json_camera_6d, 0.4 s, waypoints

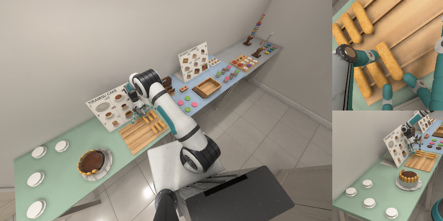R -191 42 949, 33 81 49, -53 -27 81, 56, tips 0 -36 146, 111 -36 131, 21 29 146, -21 29 146, -113 -37 129. Base. Camera 888, 0 -54 -84
{"arm": {"position": [-0.191, 0.042, 0.949], "rotation": [-0.785, 0.518, -0.338, -0.526, -0.271, 0.806], "gripper": 0.056, "thumb": [0.000, -0.036, 0.146], "index": [0.111, -0.036, 0.131], "middle": [0.021, 0.029, 0.146], "ring": [-0.021, 0.029, 0.146], "little": [-0.113, -0.037, 0.129]}, "base": [0.000, 0.000, 0.000]}

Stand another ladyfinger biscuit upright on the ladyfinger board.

{"arm": {"position": [-0.186, 0.063, 0.964], "rotation": [-0.786, 0.522, -0.332, -0.525, -0.279, 0.804], "gripper": 0.055, "thumb": [0.000, -0.035, 0.146], "index": [0.113, -0.036, 0.129], "middle": [0.020, 0.028, 0.146], "ring": [-0.020, 0.028, 0.146], "little": [-0.113, -0.037, 0.129]}, "base": [0.000, 0.000, 0.000]}
